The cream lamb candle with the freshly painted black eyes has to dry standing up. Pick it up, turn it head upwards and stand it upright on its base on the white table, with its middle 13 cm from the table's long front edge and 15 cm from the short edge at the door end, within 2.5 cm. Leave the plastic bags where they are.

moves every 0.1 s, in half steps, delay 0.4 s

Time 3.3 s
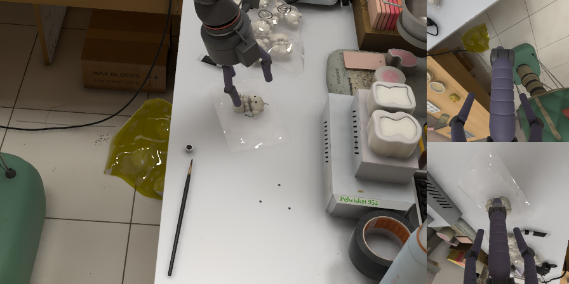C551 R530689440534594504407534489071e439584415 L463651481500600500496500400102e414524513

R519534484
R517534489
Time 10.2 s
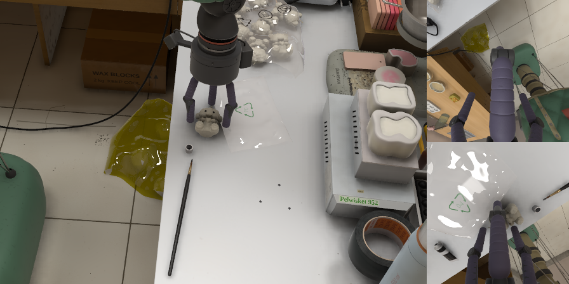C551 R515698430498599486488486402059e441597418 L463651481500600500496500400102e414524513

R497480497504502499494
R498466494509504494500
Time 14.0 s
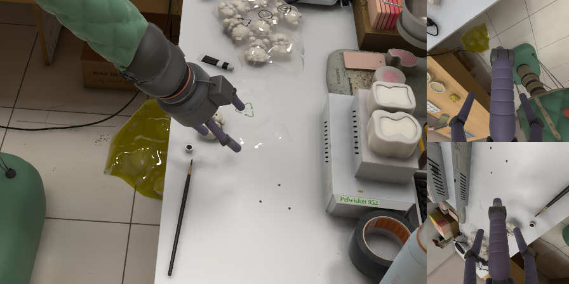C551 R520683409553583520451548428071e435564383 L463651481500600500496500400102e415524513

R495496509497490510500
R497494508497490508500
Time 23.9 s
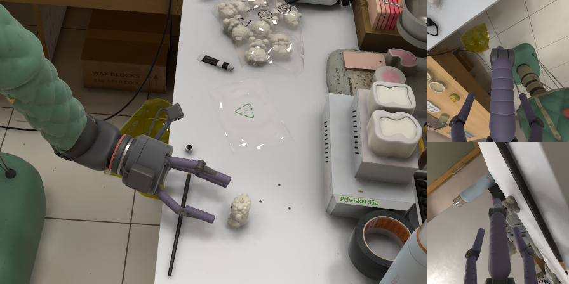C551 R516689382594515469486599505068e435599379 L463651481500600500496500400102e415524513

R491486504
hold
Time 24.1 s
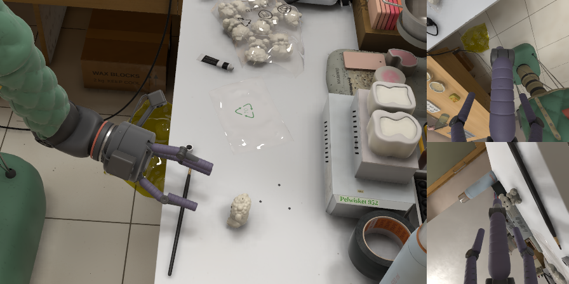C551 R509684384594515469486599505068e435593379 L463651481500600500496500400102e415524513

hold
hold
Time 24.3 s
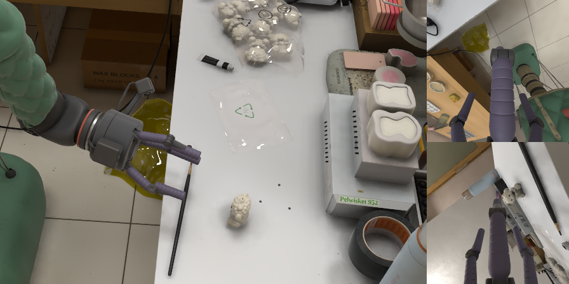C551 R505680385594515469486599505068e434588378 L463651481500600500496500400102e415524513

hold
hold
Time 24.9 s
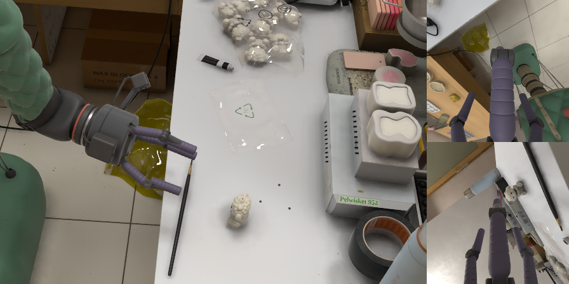C551 R505678386594514469486599504068e434587378 L463651481500600500496500400102e415524513

hold
hold
hold
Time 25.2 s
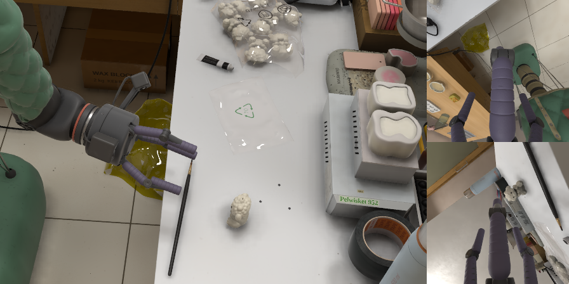C551 R505678386594514469486599504068e434587379 L463651481500600500496500400102e415524513

hold
hold
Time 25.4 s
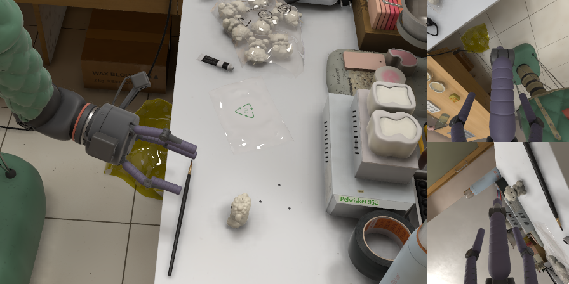C551 R505678386594514469486599504068e434587379 L463651481500600500496500400102e415524513

hold
hold
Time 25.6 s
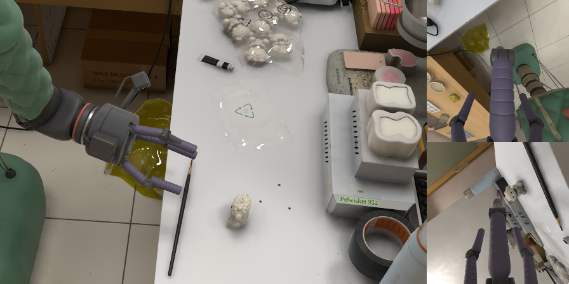C551 R505678386594514469486599504068e434587379 L463651481500600500496500400102e415524513

hold
hold
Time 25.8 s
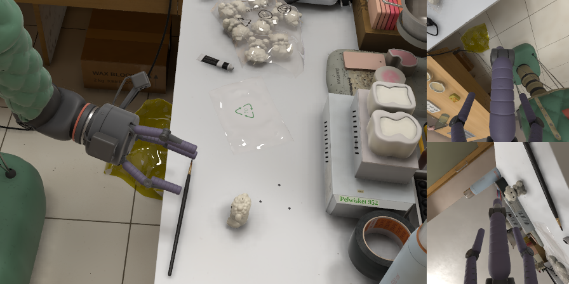C551 R505678386594514469486599504068e434587379 L463651481500600500496500400102e415524513

done
